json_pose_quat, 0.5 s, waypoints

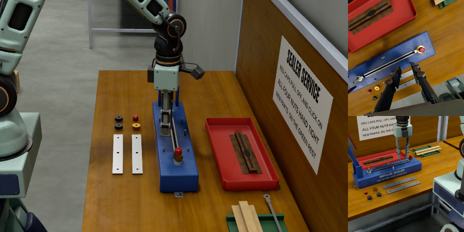R 436 138 136, 2 0 -100, -19 -98 0, 34. Base. Camera 324 -1057 806, 9 88 -47, 100 -9 4
{"arm": {"position": [0.436, 0.138, 0.136], "rotation": [0.001, 0.995, -0.097, 0.008], "gripper": 0.034}, "base": [0.000, 0.000, 0.000]}

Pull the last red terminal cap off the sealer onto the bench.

{"arm": {"position": [0.460, 0.069, 0.138], "rotation": [-0.002, 0.932, -0.364, 0.003]}}
